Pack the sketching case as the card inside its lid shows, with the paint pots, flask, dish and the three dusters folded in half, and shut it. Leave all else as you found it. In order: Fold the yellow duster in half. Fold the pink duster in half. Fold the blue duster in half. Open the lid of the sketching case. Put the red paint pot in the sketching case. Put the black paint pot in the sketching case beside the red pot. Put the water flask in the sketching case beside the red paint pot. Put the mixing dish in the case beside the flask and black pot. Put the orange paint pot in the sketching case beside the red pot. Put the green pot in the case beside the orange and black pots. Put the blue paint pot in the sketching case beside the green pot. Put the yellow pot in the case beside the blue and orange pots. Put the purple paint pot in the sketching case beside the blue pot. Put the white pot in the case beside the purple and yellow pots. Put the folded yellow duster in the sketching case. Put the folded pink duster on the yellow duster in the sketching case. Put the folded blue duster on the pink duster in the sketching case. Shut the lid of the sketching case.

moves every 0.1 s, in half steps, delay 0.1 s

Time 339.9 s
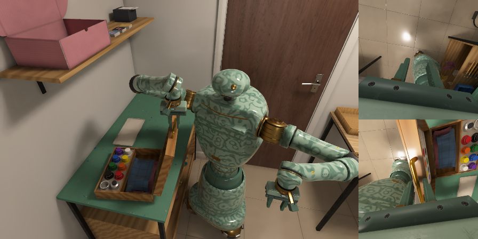C537 R494655433500600500400500508023e447625483 L596708364500600500404500528041e666662381

hold
hold
R502498500500500500477
hold
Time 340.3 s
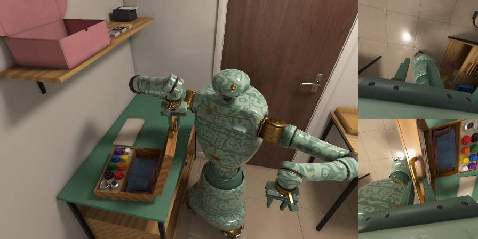C537 R494656433500600500400500508023e447625483 L596708364500600500404500528041e666662381

hold
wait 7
R492496503
R482494503
R472492504
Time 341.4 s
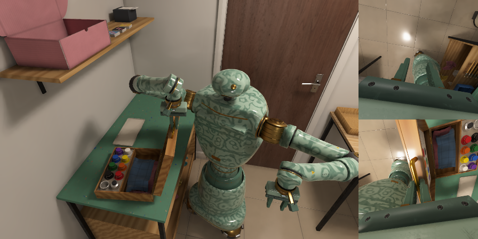C537 R493655433500600500400500508010e447625483 L596708364500600500404500528041e666662381

R462490505
R454488505500500500500
R448490506
R444490506
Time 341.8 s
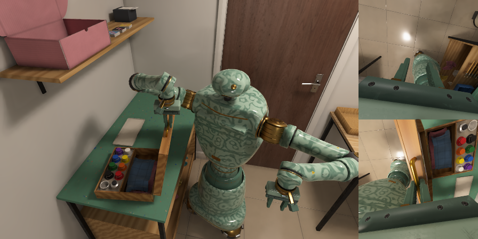C537 R486653433500600500400500507010e446625488 L596708364500600500404500528041e666662381

R442492506
R440494506
R438496506
R440498506
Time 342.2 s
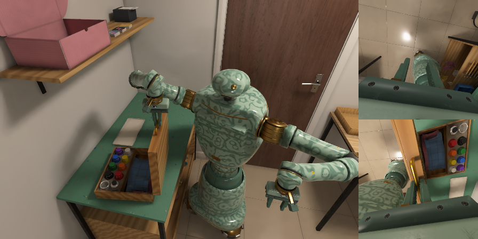C537 R473652434501600500400501507010e445624495 L596708364500600500404500528041e666662381

R440500506
R440504506
R440506506
R442508506
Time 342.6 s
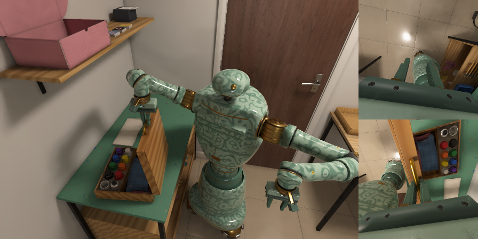C537 R460652435500600500400500507010e444624500 L596708364500600500404500528041e666662381

R442510506
R442512506
R442514506
R444516506
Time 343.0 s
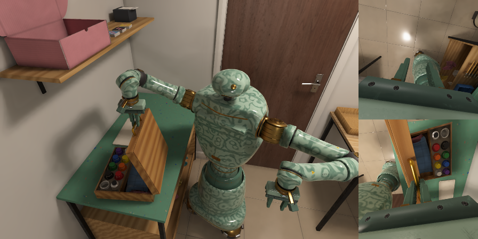C537 R447654436500600500400500507010e443626503 L596708364500600500404500528041e666662381

R446518506
R444522508
R444524508
R446526508
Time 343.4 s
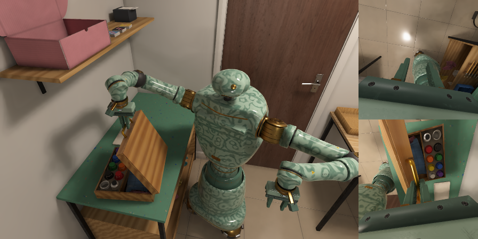C537 R435658437500600500400500507010e441628505 L596708364500600500404500528041e666662381

R450528506
R454526505
R460524507
R466522506
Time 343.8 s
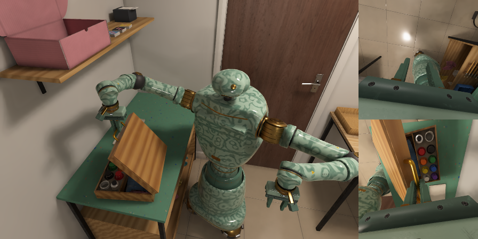C537 R424664438500600500400500507010e440631505 L596708364500600500404500528041e666662381

R474518506
R486510503
hold
hold
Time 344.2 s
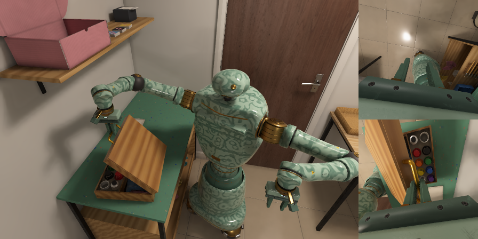C537 R418668438500600500400500507010e439634505 L596708364500600500404500528041e666662381

hold
R494504502
R484512505
R474522506
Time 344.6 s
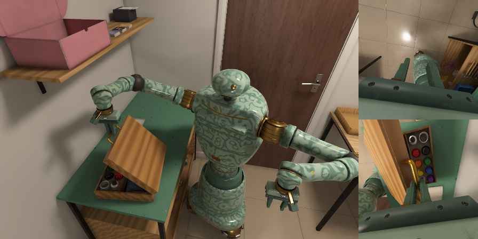C537 R416669438500600500400500507010e439634505 L596708364500600500404500528041e666662381

R468528506
R464534507
R460540507
R460542507
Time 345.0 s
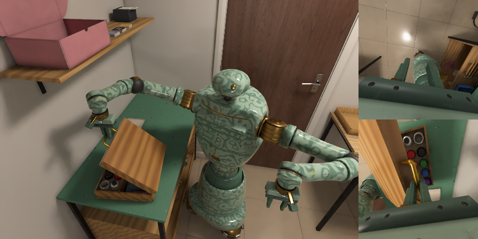C537 R409676439500600499400500507010e438637504 L596708364500600500404500528041e666662381

R462544507
R464546507
R464548507
R468548506
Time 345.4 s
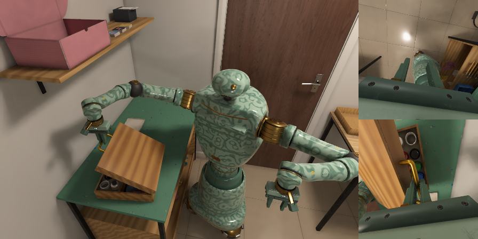C537 R401686439500600499400500507010e436642502 L596708364500600500404500528041e666662381

R470548506
R472550506502500500500
R472552506
R476552506
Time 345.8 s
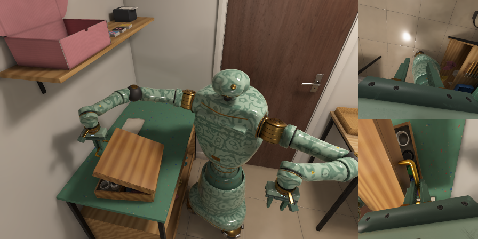C537 R394697440501600500400501507010e435647500 L596708364500600500404500528041e666662381

R476552506
R480552505
R482548505
R486546505
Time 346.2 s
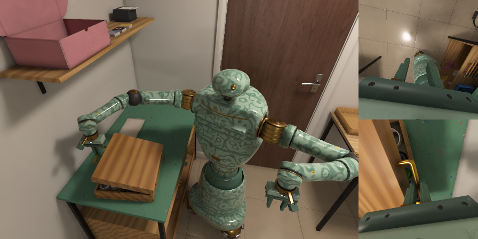C537 R389709440501600500400501507010e435653497 L596708364500600500404500528041e666662381

R488542505
R490542505
R490538505
R492532505
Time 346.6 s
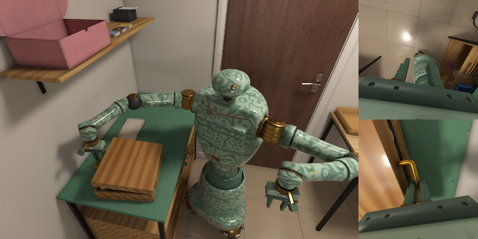C537 R387719440501600500400501507010e434658495 L596708364500600500404500528041e666662381

R494524504
R496520504
R496518504
R496510504
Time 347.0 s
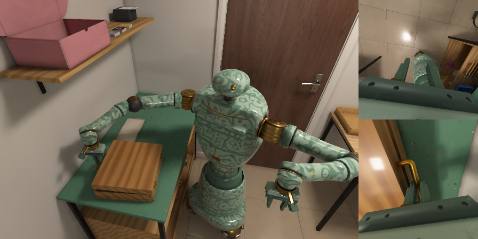C537 R386725440501600499400501507010e434661494 L596708364500600500404500528041e666662381

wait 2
R498498504
R498500504
R500504502
R500504502
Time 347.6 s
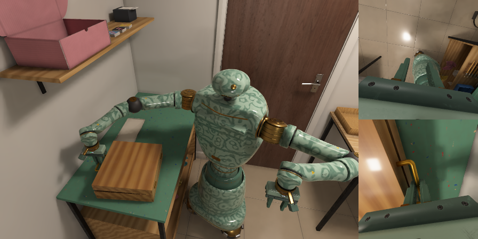C537 R386726440501600499400501507010e434662493 L596709364500600500404500528041e666662381

R500504502
R500504502
R500504502
R500504502500500502500
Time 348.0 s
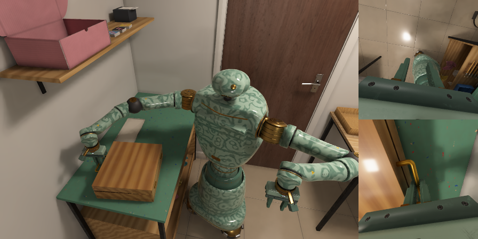C537 R386727440501600500400501507010e434663493 L596709364500600500404500528041e666662381

R500504502
R500504502
R500504502
R500504502
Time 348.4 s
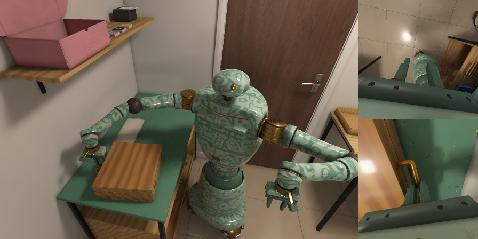C537 R385729440500600500400500507010e434664493 L596708364500600500404500528041e666662381

R500504502
R500506502
R500508502
R500500502
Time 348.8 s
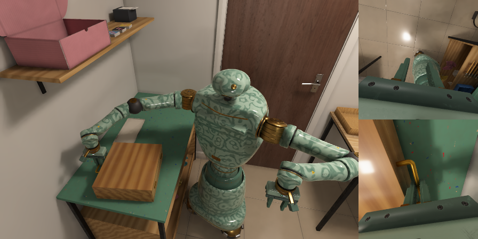C537 R385729440500600499400500507010e434664493 L596708364500600500404500528041e666662381

hold
hold
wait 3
R500500502500500500510
R498500502502500500507
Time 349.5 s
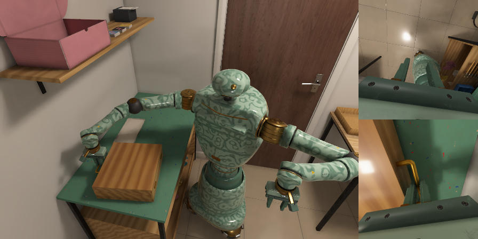C537 R385729440500600500400500507010e434664493 L596708364500600500404500528041e666662381

hold
R500498500500500500500
hold
R500496500
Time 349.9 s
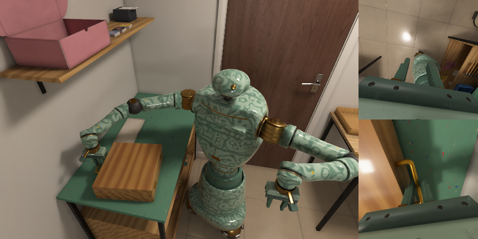C537 R385729441500600500400500507017e435664493 L596708364500600500404500528041e666662381

R500490500
R500480500
R500468500
R500458500
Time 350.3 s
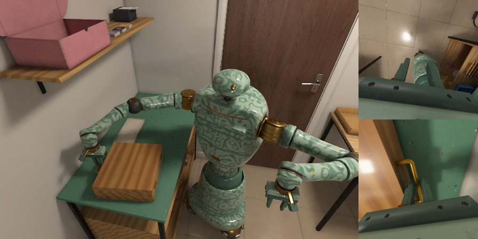C537 R385727440500600500400500507017e435663493 L596708364500600500404500528041e666662381

R502454500500500500504
R502458500
R502458504500500500506
R505450512
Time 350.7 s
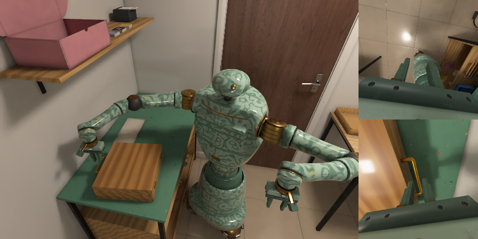C537 R385718440500600500400500507021e435659493 L596708364500600500404500528041e666662381

R510448521500500500510
R512458531
R513468541500500498509
R513472549
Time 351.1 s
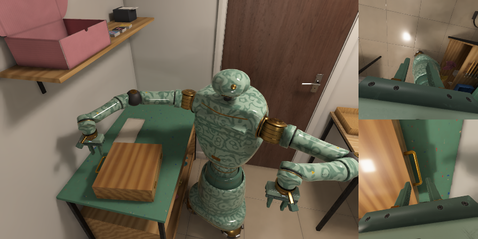C537 R387708445499600500400499507037e434653500 L596708364500600500404500528041e666662381

R516474555500500500509
R518476557
R518476559500500498509
R516476559
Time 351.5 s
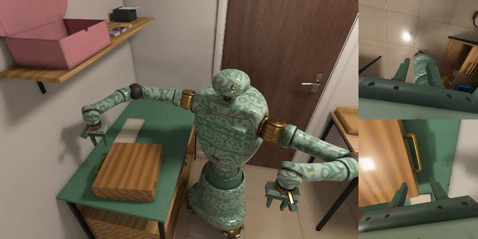C537 R390703456499600500400499507055e435651514 L596708364500600500404500528041e666662381

R516474559502500498509
R518474557
R516478551500500498504
R513484539
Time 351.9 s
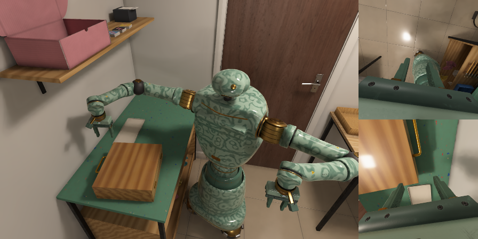C537 R393697469499600500400499507073e437651526 L596708364500600500404500528041e666662381

R508490526
R503494510502500500500
hold
hold
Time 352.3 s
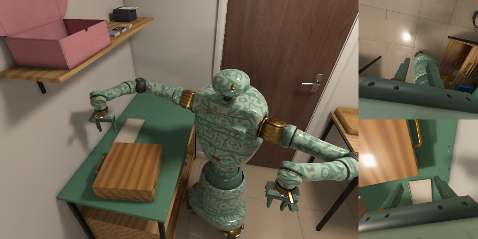C537 R395695475500600500400500507077e438652532 L596708364500600500404500528041e666662381

hold
R500500502
hold
R500500502
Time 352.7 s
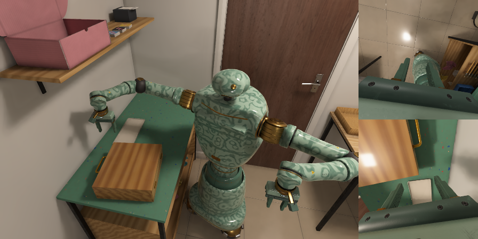C537 R395695474500600500400500507077e438652531 L596708364500600500404500528041e666662381

hold
R500500502
hold
hold
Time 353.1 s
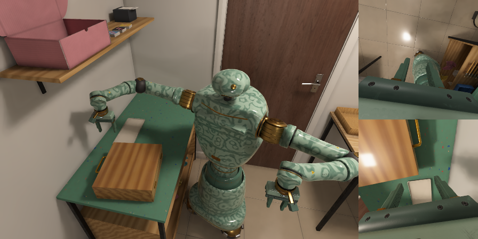C537 R395695475500600500400500507077e438652531 L596708364500600500404500528041e666662381

done
